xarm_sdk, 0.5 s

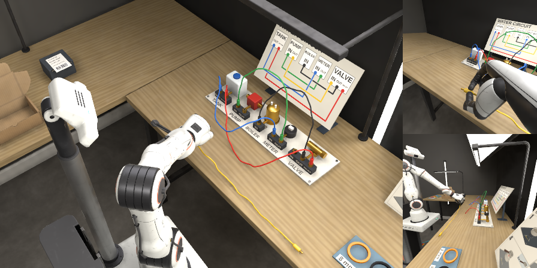R 404 377 70, 1 45 -89, 96 25 14, 0, tips 24 53 154, 26 79 156, 9 65 87, -14 61 78, -32 60 71. Base. Camera -172 -608 1373, 36 55 -75, 81 -58 -3
arm.set_servo_cartesian([404.3, 377.1, 69.7, 171.3, -25.2, 108.2])
arm.set_gripper_position(0)
arm.move_thumb(24.2, 53.1, 154.0)
arm.move_index(26.0, 78.8, 156.0)
arm.move_middle(9.0, 64.6, 87.4)
arm.move_ring(-14.2, 61.4, 78.3)
arm.move_little(-31.7, 60.3, 71.2)
base.move(0.0, 0.0, 0.0)

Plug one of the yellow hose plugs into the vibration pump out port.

arm.set_servo_cartesian([458.8, 373.4, 122.6, 161.7, -9.0, 129.4])
arm.move_thumb(29.4, 77.2, 140.0)
arm.move_index(31.5, 56.7, 142.0)
arm.move_middle(9.0, 64.0, 87.8)
arm.move_ring(-14.2, 61.4, 79.3)
arm.move_little(-30.7, 59.2, 72.3)
base.move(0.0, 0.1, 0.0)
